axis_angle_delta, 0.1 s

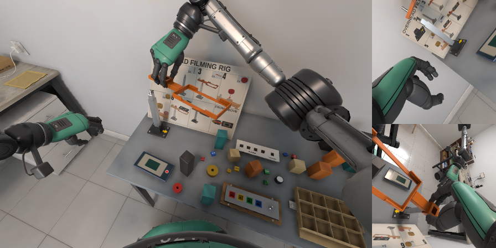R 531 15 284, 17 19 -97, -70 71 1, 24, tips 15 26 124, 24 66 126, 5 65 125, -10 43 55, -22 42 50. L 430 283 146, 34 5 -94, -68 71 -21, 40, tips 15 -19 124, 23 -75 126, 6 -74 125, -10 -41 66, -22 -40 59. Base. Head -5 46. Camera 116 -7 565, 63 -6 -78, -9 -100 1

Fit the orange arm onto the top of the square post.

right position: 0.6 4.1 -0.6; rotation: 0.00 -0.38 0.93 14.6; gripper: 1.0; thumb: 0.3 3.1 -1.2; index: -0.2 -1.8 -0.6; middle: 0.0 -1.6 -0.7; ring: 0.0 0.0 0.0; little: 0.1 -0.1 0.0
left position: 0.0 0.0 0.0; gripper: 4.0; thumb: 0.0 0.0 0.0; ring: 0.0 0.0 0.0; little: 0.0 0.0 0.0
base: 0.0 0.0 0.0
